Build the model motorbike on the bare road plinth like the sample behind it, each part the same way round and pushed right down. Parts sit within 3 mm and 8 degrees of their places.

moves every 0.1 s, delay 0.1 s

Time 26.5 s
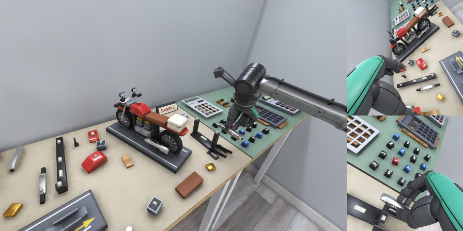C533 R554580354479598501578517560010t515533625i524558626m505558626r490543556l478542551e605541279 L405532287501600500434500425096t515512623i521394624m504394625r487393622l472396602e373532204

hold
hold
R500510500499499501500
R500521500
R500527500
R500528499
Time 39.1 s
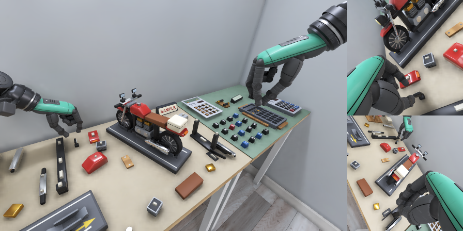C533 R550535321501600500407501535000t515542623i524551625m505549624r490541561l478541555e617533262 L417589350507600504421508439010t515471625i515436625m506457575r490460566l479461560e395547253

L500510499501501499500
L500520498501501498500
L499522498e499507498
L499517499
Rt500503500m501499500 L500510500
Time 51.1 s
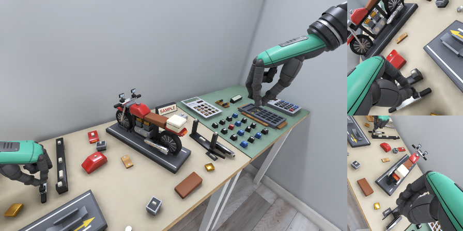C533 R550536321501600500407501536000t515542624i524551625m506550625r490541561l478541555e617533263 L418593306501600502420502440000t515458624i517447625m507456569r490459561l478460555e373546213

L494520498
hold
hold
hold
L495512497498500500500
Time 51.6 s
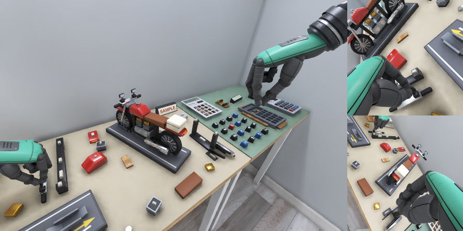C533 R550535321501600500407501536000t515542624i524551625m506550625r490541561l478541555e617533263 L418593306501600502420503440000t515458624i517447625m507456569r490459561l478460555e373546213

L495505497499500500500
L496498497500500500500t501492497
L498492498i501508497
L499492499
L500495500t501491497i501509497
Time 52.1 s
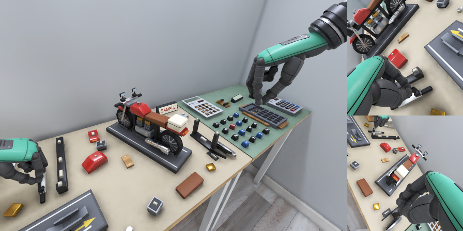C533 R550535321501600500407501536000t515542624i524551625m506550625r490541561l478541555e617533262 L417590305502600502420503440000t515457624i517447625m507456569r490459561l478460555e374545211

Lt501490497i501509497m500500499
Lt501488496i501511496r500500499l500499499
L500501500t502488496i502512495m500500498
L502503500499503501500t502487495i503513495r500500498
L503506501498505502500t502486494i503514494l501500499
L502507501t501493498i500506498m500500497r500499497l501499498
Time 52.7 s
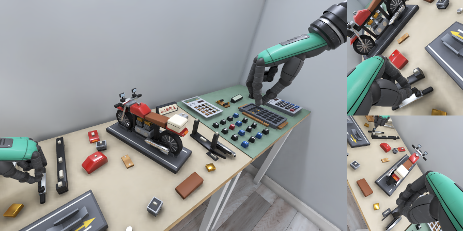C533 R550535321501600500407501536000t515542624i524551625m506550625r490541561l478541555e617533262 L418591305501600501418501442000t515456624i518447626m507456567r490459560l478459554e374545213

L500508500499501500500t501497499i499503499m500500498r499499498
L500507500m500500499r499500500l500501500
L500508499t501490496i501510496m500500502r500501502l500501501
L500511499t503482492i503518492m500500501r500500501
L499514499t503479491i504520490m500500499r500499499l500499499
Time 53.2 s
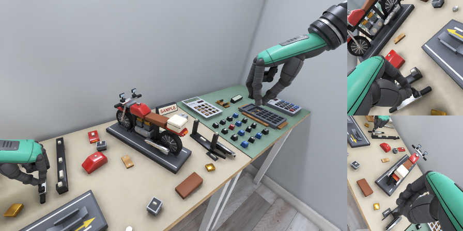C533 R550535321501600500407501536000t515542624i524551625m506550625r490541561l478541555e617533263 L418593306501600501417501444000t514457624i516447625m507456566r490459559l478460553e374546214

L499515499t503479491i504521490m500500498r500499498
L498517499m500499497r500499498l500499498
L497518499i504521491r500499498
L496518498
L496519497
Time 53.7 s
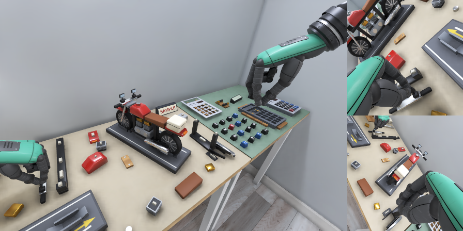C533 R550536322501600500407501536000t515542624i524551625m506550625r490541561l478541555e617533263 L418593306501600502417502444000t513455623i516447625m507455563r490457557l478458552e373547214

L495519497
hold
L495520497
hold
hold
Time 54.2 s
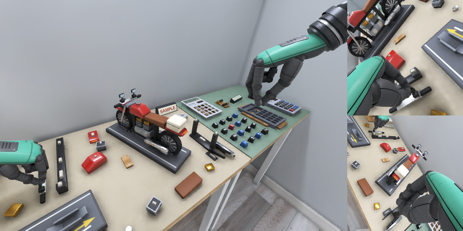C533 R550535321501600500407501536000t515542624i524551625m506550625r490541561l478541555e617533263 L417593306501600502417502444000t513455623i516447625m507455563r490457556l478458551e373546214

hold
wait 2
L495512497498500501500
L495505497499500500500
L496498498500500500500
L498491499
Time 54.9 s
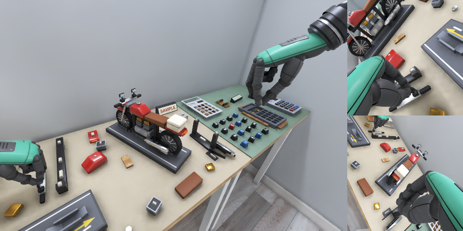C533 R550535321501600500407501536000t515542624i524551625m506550625r490541561l478541555e617533262 L417592304501600502417502444000t513455623i516447625m507455563r490457556l478458551e374546211

L500491500
hold
hold
hold
hold
Rt499497501i501506502m500498499
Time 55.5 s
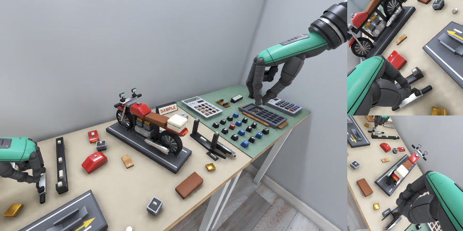C533 R550535321501600500407501536000t515542624i524551625m506550625r490541561l478541555e617533262 L417590304501600502417502444000t513455623i516447625m507455563r490457556l478458551e374545212

Rt499480504i501521504m499490484r500500501l501499500 Li504520490
Rt498467503i497538502m499488465r500500502l500499501 Lt504481491
Rt498460500i492544497m500496457l501499503 Li504519491
Rt501466496i492532495m501503471r500500502l501499503 Lt504482491i504518491
Rt502476496i495518496r500500502
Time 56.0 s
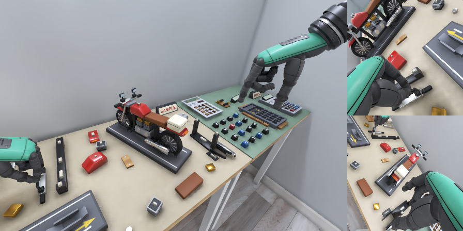C533 R550535321501600500407501536054t514500626i518599626m505541580r490541563l479539557e617533262 L417590304501600502417502444000t513455623i516447625m507455563r490457556l478458551e374545212

Ri497506498m501502496r500500502l500500502 Lt504483491i504517492
Rm501502497r500500502 Lt504484491i504517492
Rm500502497
Rm500501498r500499501 Lt504485492i505515493m500500499r500500499l500500499
Lt502494496i503506498m500499497r500499498l500499498
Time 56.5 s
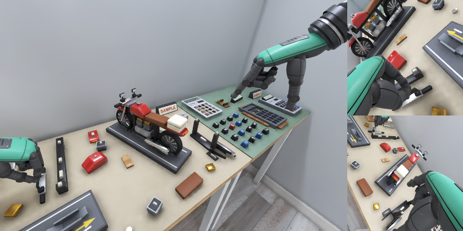C533 R550535321501600500407501536071t515488623i515605624m506544575r490541566l479539559e617533262 L417590304501600502417502444000t513456622i519448625m507455563r490457556l478458551e374545212

Lt500502499i499497501m500499498
Lt500514503i493489504m499502512r500503511l501503509
R499502502500501500500t500510501i500496501 L499496498t502513504i497493503
R498509507500505501500t500515501i500490501 L497485495500499500500t502511502
R497517513500510501500t500516501i500488501 L494472492500497500500t501505501i500502500
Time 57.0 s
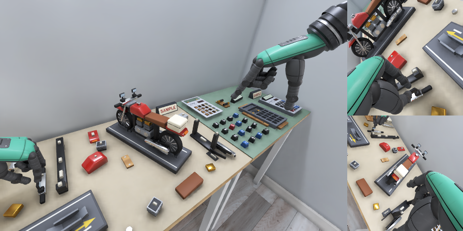C533 R549538323500600500409501540055t516499624i515596626m506544574r490540566l479539559e617533262 L416586303501600502418502443001t514466622i518443627m506457573r490460566l479461559e374545211

R496523519500515500500t500514500i500491499 L491459488499495500500i499503499
R495527522501520500500t500514500i500490499 L490449486499494500500t501502501i499503499
R495529524501523501500t500513500i500489500 L488445485499493500500t501499499i500508497r500500499
R495528525501525501500t500512500i500487500 L488444484499492500500t502490497i502515494m501500497r500500497l501499498
R494526527501526501500t500510500i500488500 L488443484499491500500t502483494i503521490
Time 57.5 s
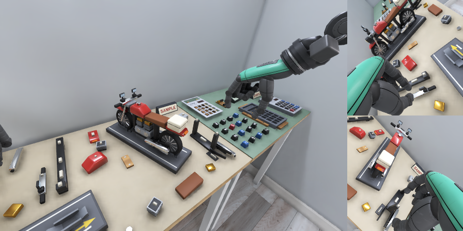C533 R547551335500600500428500570029t515518624i515580625m506544574r490540566l479539559e618535262 L410561296501600501425501434000t515465622i518453624m506456573r490460565l479461559e373539204

R493524528502526501500t500508500i500488500 L488444484499492500500m500500497r500500497l501500497e500487497
R493521529502527501500t500508500i500489500 L489449485499493500500t501493498i501508497m500500497r500500497l501500498e500487500
R493518529502528501500t500501500i500496500 L491456488499495501500t501502501i500499501m500500497r500500497l500500498
R492515531502528500500t500498500e484501523 L493466491499497500500t501505501i499496501m500500497r500500497l500500498
R492511533502528500500t500502500i500497500e480497525 L495476494499498500500t500503501i498498501m500500497l500500498
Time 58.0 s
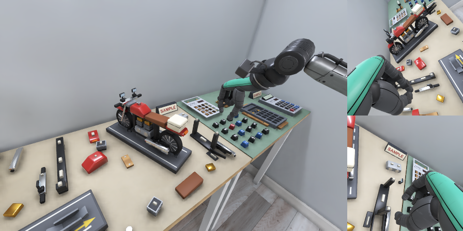C533 R543562351499600503471497596016t515525624i515568625m506544574r490540566l479539559e612537271 L405535289500600501433501425000t514466623i519453624m506456568r490460561l479460555e373533204

R492509533502528500500t500507499i500493499m500500499 Lt501500500i500501500m500500499r500499499l500499499
R492506533502528500500t500501500i500499500m500500501 L499497499t501490497i502510496
R492505534502528500500t500501500i500498500m500500501 L500501500500500500500t502482494i503518491m500499499r499499499l500499499
R491502535502528499500t500508498i501492498m500500499r500500499l500500499 Lt502485495i502514493m500499498r500499498l500499498
R491502536501528499500t500501500i500499500m500500499r500500501l500500501 Lt501495499i499504498m500500497r500499497
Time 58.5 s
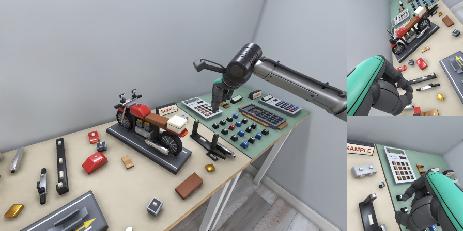C533 R538566371501600505527494596004t515532623i516560624m506543574r490540565l479539559e596537286 L404533288500600500434500425000t513464622i518455623m506455565r490459558l478459553e373533205

R491503537501527499500i499503501l500500501 Lt502502500i501496501m500500497l500499498
R491506536502526499500i499505501m500500501r500500501 Lt502502500m500500499r499499499l500500499
R491513534502525499500e448497520 Lm500500502r500500501l500501501
R492522530502523499500 Lt501495499i501505498m500500504r500500503l501501503
R494529524501519499500 Lt502487496i502513494m500500502r500500502l501501502
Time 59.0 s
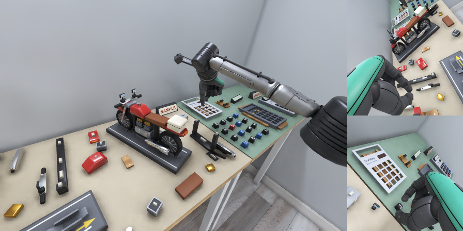C533 R534573389504600506566493575010t515529624i515564625m506544574r490540567l479539560e569536298 L404533288500600500434500425000t515464622i519453624m506456566r490458559l479459553e373533205

R496535515501514499500l500500499 Lt502483494i502517492m500500499r500499500l501500500
R498536507501508499500 Lt501491497i502509496m500500497r500499497l500499498
R500531503 Lt501500500i501500500
R500522501 Lt501503501i500497501m500499498l500499498
R500510500 Lm500500501r500500501l500500501
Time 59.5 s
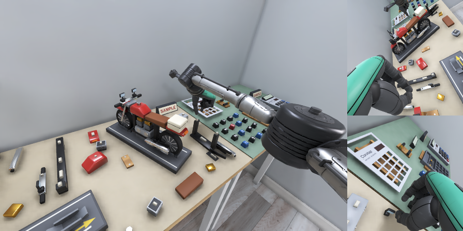C533 R534588393506600506573492568010t515529624i515564625m506544574r490540567l478539559e558543300 L404533288500600500434500425000t514465622i518453624m506455563r490457556l478458551e373533205

Lt501500500i500501500m500500503r500501503l500501502
Lt501491497i502509496
R500500499 Lt502483494i503517492m500500501r499500500
Lt502485495i502514493m500500498r499499498l500499498
Lt501496499i500504498m500500497
